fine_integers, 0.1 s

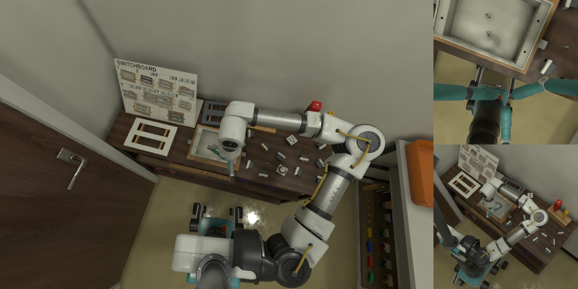R 391 -26 163, -1 -1 -100, -30 -96 1, 21, tips 0 -17 167, 14 8 167, -15 9 168. Base. Camera 163 -1 952, 36 4 -93, 9 -100 0
39113,-2595,16327,30962,-4690,-60,2111,0,-1719,16707,1439,813,16726,-1471,880,16752,0,0,0

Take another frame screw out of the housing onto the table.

43249,2075,13477,31144,4038,-63,2123,0,-1723,16703,1364,793,16717,-1435,825,16742,3,-4,2
